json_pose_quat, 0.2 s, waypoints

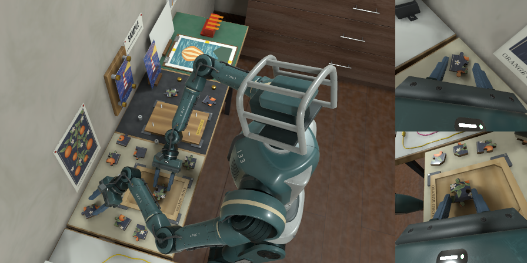R 405 33 43, 1 76 -65, 100 -1 0, 48. L 630 187 45, 61 50 -61, 63 -78 -1, 58. Base. Camera 106 626 1391, 14 -55 -83, -96 -28 2
{"right": {"position": [0.405, 0.033, 0.043], "rotation": [0.293, -0.646, -0.639, -0.298], "gripper": 0.048}, "left": {"position": [0.630, 0.187, 0.045], "rotation": [0.149, -0.847, -0.296, -0.415], "gripper": 0.058}, "base": [0.000, 0.000, 0.000]}

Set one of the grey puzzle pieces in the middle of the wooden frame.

{"right": {"position": [0.405, 0.032, 0.043], "rotation": [0.293, -0.647, -0.637, -0.299], "gripper": 0.040}}
